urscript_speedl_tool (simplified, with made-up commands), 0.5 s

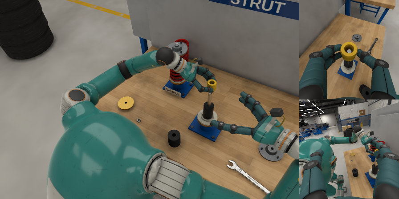R 176 589 421, -69 7 72, 72 12 68, 126, tips 0 -75 146, 12 74 147, -12 74 147. L 170 749 672, 77 61 -18, -24 1 -97, 32, tips 0 24 145, 12 -24 146, -12 -24 147. Base. Camera 1076, -9 77 63, 99 12 0

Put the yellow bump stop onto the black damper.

right: speedl(in_tool([0.000, 0.000, 0.000, 0.00, 0.00, 0.00]), a=5)
right: rq_move(0)
right: set_thumb([0.000, 0.000, 0.000])
right: set_index([0.000, 0.000, 0.000])
right: set_middle([0.000, 0.000, 0.000])
left: speedl(in_tool([-0.093, 0.002, 0.072, 0.00, 0.00, 0.00]), a=5)
left: rq_move(221)
left: set_thumb([0.000, 0.000, 0.000])
left: set_index([0.000, 0.000, 0.000])
left: set_middle([0.000, 0.000, 0.000])
set_base([0.000, 0.000, 0.000])
